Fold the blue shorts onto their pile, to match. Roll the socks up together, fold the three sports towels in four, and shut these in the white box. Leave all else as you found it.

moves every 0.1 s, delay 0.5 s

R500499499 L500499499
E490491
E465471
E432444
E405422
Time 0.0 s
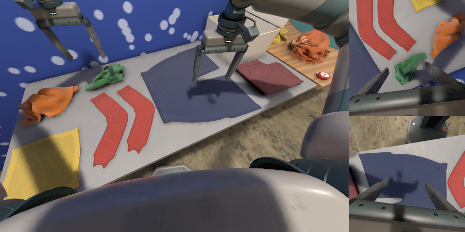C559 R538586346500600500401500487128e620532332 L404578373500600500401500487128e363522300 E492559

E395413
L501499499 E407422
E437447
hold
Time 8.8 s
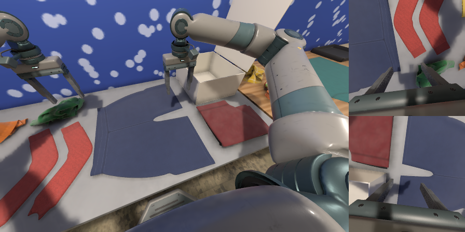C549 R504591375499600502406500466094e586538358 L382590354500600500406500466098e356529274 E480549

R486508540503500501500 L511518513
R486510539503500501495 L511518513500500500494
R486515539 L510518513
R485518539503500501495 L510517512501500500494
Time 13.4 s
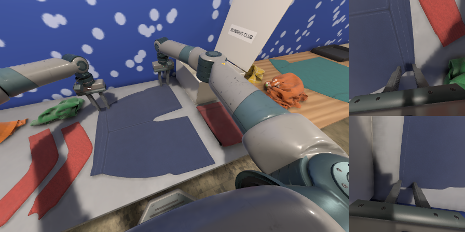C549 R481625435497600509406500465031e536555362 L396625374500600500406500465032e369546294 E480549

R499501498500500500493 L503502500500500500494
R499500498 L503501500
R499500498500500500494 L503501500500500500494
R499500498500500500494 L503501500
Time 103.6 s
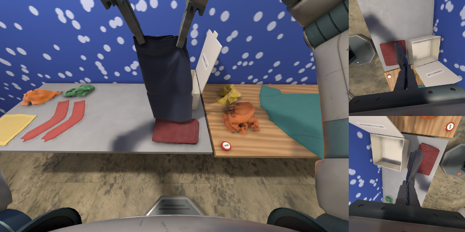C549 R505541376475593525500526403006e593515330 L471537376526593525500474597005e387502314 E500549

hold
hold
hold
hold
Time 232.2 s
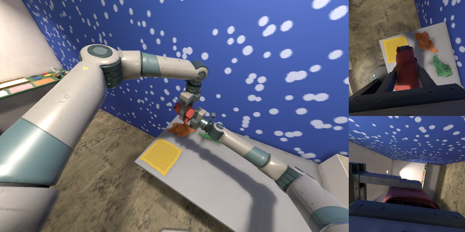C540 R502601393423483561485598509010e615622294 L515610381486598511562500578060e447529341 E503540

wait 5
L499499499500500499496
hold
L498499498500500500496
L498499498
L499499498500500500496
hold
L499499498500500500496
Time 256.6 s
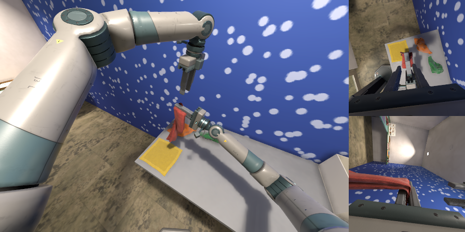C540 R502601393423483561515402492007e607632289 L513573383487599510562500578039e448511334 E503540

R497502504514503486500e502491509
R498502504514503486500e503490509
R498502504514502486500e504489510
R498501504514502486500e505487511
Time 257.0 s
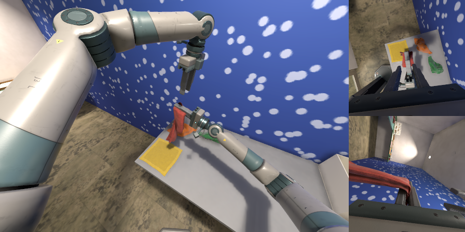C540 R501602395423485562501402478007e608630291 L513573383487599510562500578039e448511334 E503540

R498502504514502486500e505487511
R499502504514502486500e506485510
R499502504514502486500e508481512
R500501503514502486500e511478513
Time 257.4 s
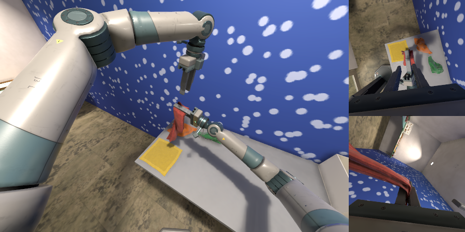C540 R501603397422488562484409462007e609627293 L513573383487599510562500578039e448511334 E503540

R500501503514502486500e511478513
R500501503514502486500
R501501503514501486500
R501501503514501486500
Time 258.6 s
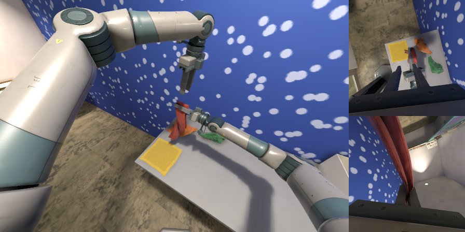C540 R502606403422496562444459428007e616612302 L513573383487599510562500578039e448511334 E503540

R504502503514500487500
R502501501509500491500
hold
hold
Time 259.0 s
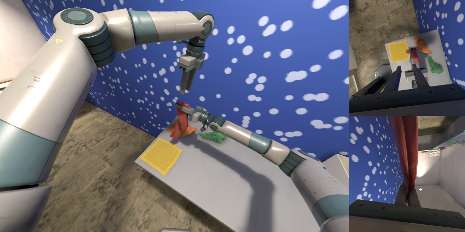C540 R504607404421498562439483422007e618607304 L513573383487599510562500578039e448511334 E503540

R498498498
hold
hold
hold
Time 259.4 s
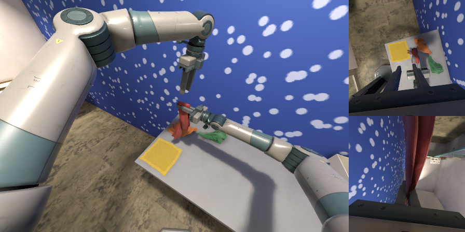C540 R506608406421500562438500421007e620604305 L513573383487599510562500578039e447511334 E503540

hold
hold
hold
hold
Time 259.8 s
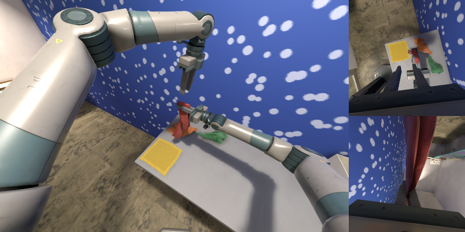C540 R506608406421500562438500421007e620604305 L513573383487599510562500578039e447511334 E503540

hold
hold
hold
hold
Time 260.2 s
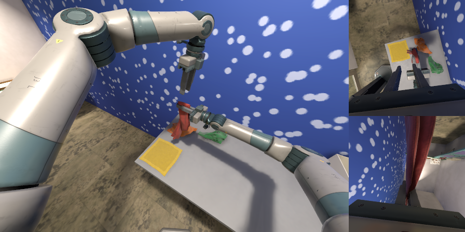C540 R505608406421500562438500421007e620604305 L513573383487599510562500578039e447511334 E503540

hold
hold
hold
hold
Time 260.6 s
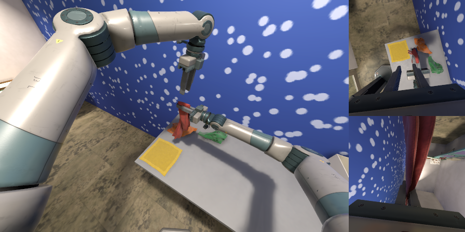C540 R505608406421500562438500421007e620604305 L513573383487599510562500578039e447511334 E503540

hold
hold
hold
hold
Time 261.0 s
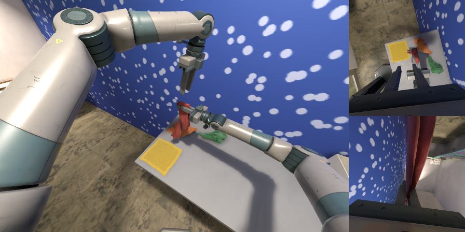C540 R505608406421500562438500421007e620604305 L513573383487599510562500578039e448511334 E503540

L499507505499500498503
L499515511497500496500
L499523518496500494500
L500527522495500493500
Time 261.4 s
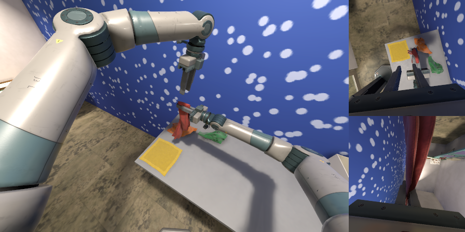C540 R505608406421500562438500421007e620604305 L513573383487599510562500578039e448511334 E503540

L500530524495500493500
L501531522495500493503e511531510
L501530518496500495500e512528507
L500528513498500496500e510524507
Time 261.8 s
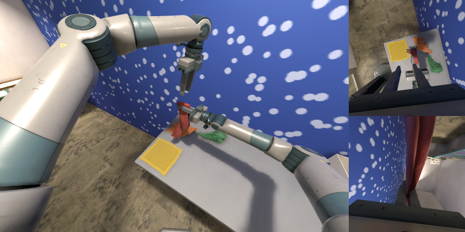C540 R505608406421500562438500421007e620604305 L513578388491599507562500578042e447516336 E503540

L500527508e507521505
L499526504e504519505
L499525502e504518504
L499524501e503516503
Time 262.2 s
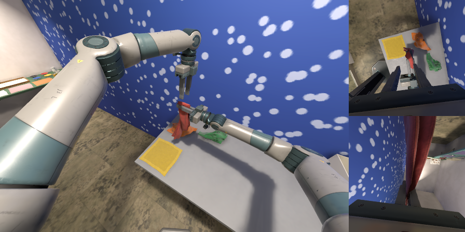C540 R506608405421500562438500421007e620604304 L514590396499600500562501578045e450526339 E503540

L499519500
L499514499
L499507498
hold
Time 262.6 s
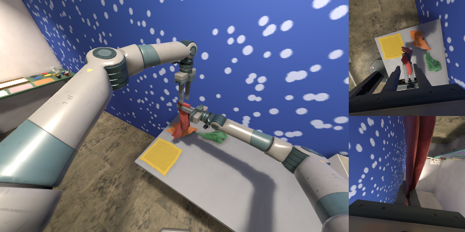C540 R506608406421500562438500421007e620604305 L515598398500600500562500578045e450532341 E503540

hold
L498498499500500500491
hold
L499499499
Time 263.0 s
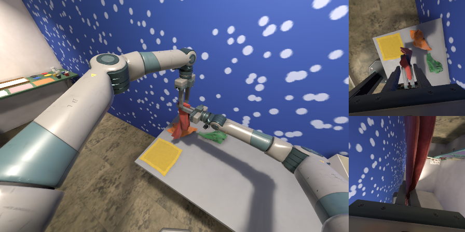C540 R505608405421500562438500421007e620604305 L515605399500600500562500578045e450535342 E503540

hold
hold
L499499498500500499491
hold
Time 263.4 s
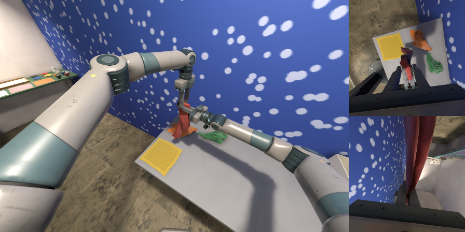C540 R506608406422500562438500422006e620604305 L514605399500600500562500578040e450535342 E503540

hold
L498499498500500500500
L498499498500500500491
hold
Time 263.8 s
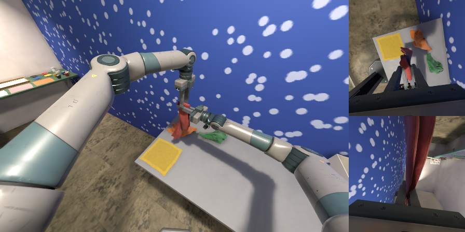C540 R505608405421500562438500421007e620604305 L515605399500600500562500578028e450535342 E503540

hold
hold
hold
hold
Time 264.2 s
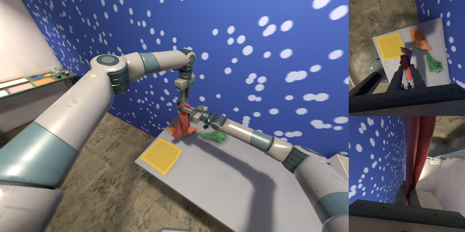C540 R505608406421500562438500421007e620604305 L515605399501600499562500578019e450535342 E503540

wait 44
L499499498500500500491
hold
L499499498500500500494
hold
L499499499500500500495
hold
hold
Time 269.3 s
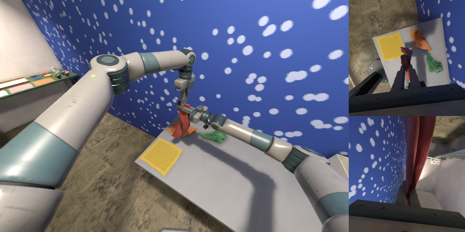C540 R506608406421500562438500421007e620604305 L515605399500600499562500578010e450535342 E503540

hold
hold
hold
hold
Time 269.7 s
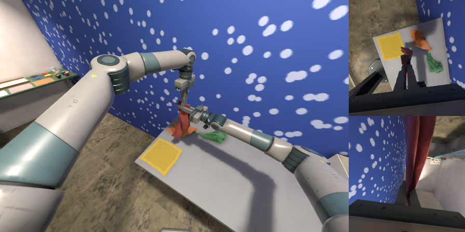C540 R506608406421500562438500421007e620604305 L515605399500600499562501578006e450536342 E503540

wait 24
R498499498501500499519
hold
hold
R499499498500500500500
R499499498500500500525 L498499498
hold
hold
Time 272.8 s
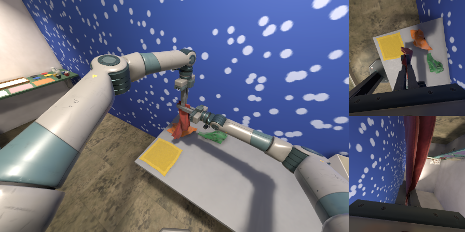C540 R505608406421500562438500421020e620604305 L515605399500600499562501578006e451536342 E503540

hold
R498499499500500500526
hold
hold
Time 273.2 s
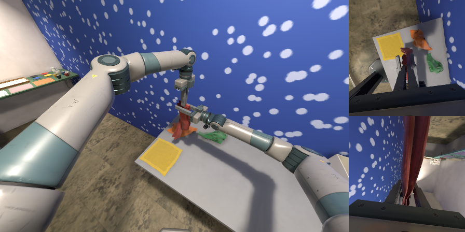C540 R506608405421500562438500421051e620604305 L515605399500600499562501578006e450536342 E503540

hold
R499498498500500500526
hold
hold
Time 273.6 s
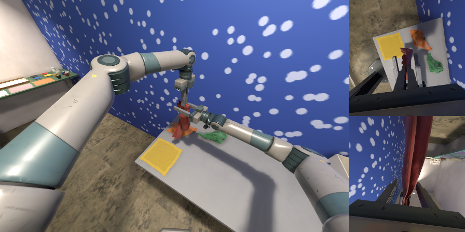C540 R505608406421500562438500421077e620604305 L515605399500600499562501578006e450536342 E503540

R498499498
R498499498500500500525 L498499498500495500500
L498499499500488500500
L497499500501481500500
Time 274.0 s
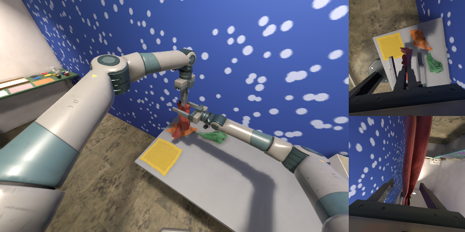C540 R506608406421500562438500421103e620603305 L515605399500600499562501578006e450536342 E503540

L497499500501478500500
L496498500500477500500
L496498499500478500500e504499499
L497498500500478500500e504498498
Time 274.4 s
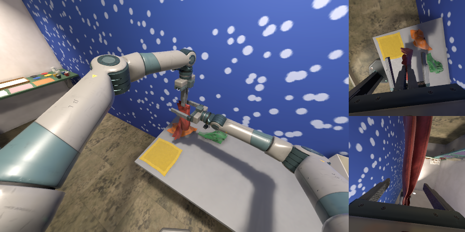C540 R506608405421500562438500421128e620603305 L515605399500600499557501582006e450536342 E503540

L497498500500477500500
L497498500500477500500
L497499499500477500500
L496499500500478500500
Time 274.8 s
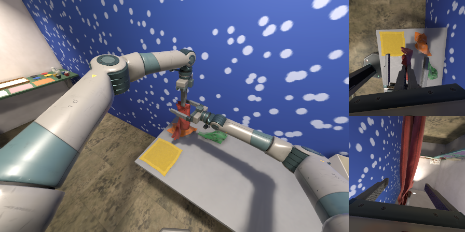C540 R506608405421500562438500421128e620604305 L514605399500600499536500593006e450535342 E503540

L496499500500477500500
L496499500500477500500e504500499
L497499499500477500500e504498498
L497498500501478500500
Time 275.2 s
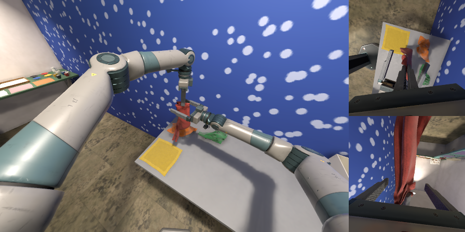C540 R506608405421500562438500421128e620604305 L513604400500600499508501600006e450534342 E503540

L497498500500478500500
L497498500500477500500
L496499500500477500500
L496499500500477500500
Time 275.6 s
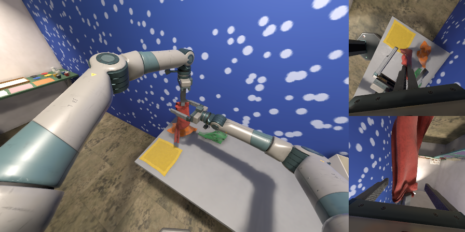C540 R506608405421500562438500421128e620604305 L512605400500600499480501598006e450533341 E503540

L496499500500478500500
L497498500500477500500
L497499499500477500500e505499499
L497499499500477500500
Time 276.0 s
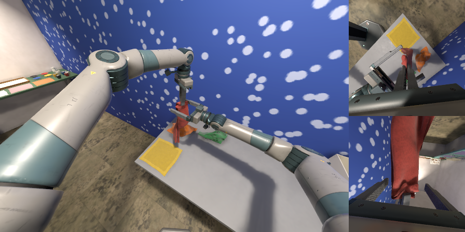C540 R506608405421500562438500421128e620603305 L512604401500600500450500587006e450533341 E503540

L497498499500478500500
L497499499500478500500
L498499499501478500500
L498499499501477500500
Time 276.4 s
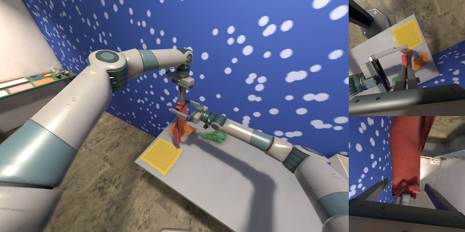C540 R506608405421500562438500421128e620603305 L511604401500600500430500572005e450532341 E503540

L497499499500477500500
L497499499500477500500
L497499499500477500500e507501500
L498499499500477500500
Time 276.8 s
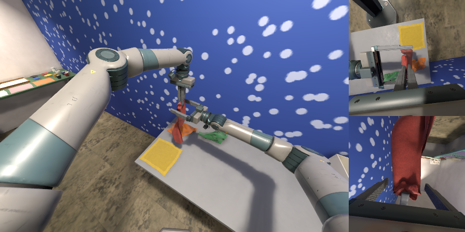C540 R506608405421500562438500421128e620604305 L511604402500600500413500549005e450531341 E503540

L498498499500478500500
L497498499500478500500
L497499499500477500500
L497499499500477500500e505500498
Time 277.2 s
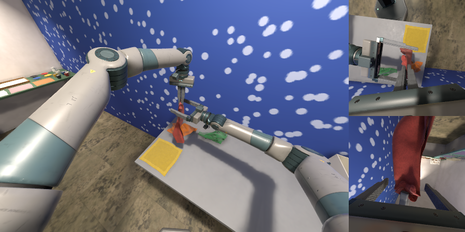C540 R506608405421500562438500421128e620604305 L510604402500600500403500522005e450531341 E503540

L497499500500477499500
L497498500500478500500
L497499499500477500500
L498499499500477500500
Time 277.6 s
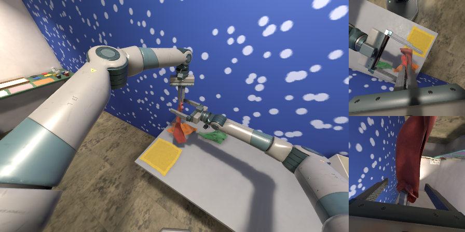C540 R506608405421500562438500421128e620603305 L510604402500600500400500495005e450530340 E503540

L498499499501477500500
L497499499500478500500
L497499499500478500500e506500499
L497499499500477500500
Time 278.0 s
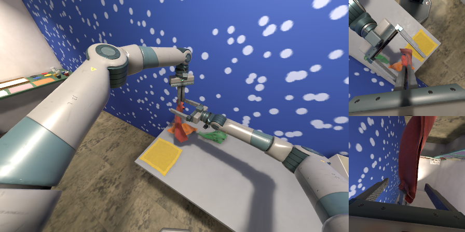C540 R506608405421500562438500421128e620603305 L509604403500600500406500466005e451529340 E503540

L498499499500477500500
L498499499500482500500
L498499499500489500500
hold
